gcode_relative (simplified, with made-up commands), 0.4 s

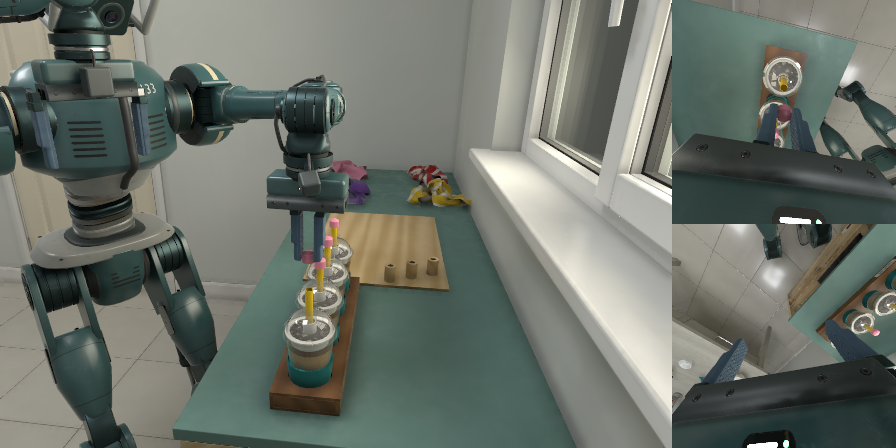R 350 -121 392, 0 0 -100, 0 100 0, 110. L 553 82 243, -1 0 -100, -82 -58 1, 19. Base. Camera 1018 -344 530, -65 67 -36, 72 70 1

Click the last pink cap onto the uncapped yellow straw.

T2 G91 G1 X12.5 Y-13.1 Z0.6 A0.1 B0.4 C1.3 S0.0
